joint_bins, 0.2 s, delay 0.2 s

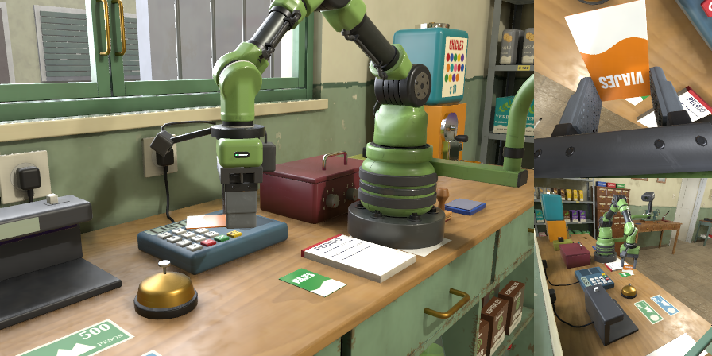R joints 5 51 84 -14 52 19, 375 -31 919, 1 0 -100, -61 -79 -1, 53. Camera 801 429 1107, -70 -67 -22, -69 72 0

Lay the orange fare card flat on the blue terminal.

149 115 158 134 106 142 128
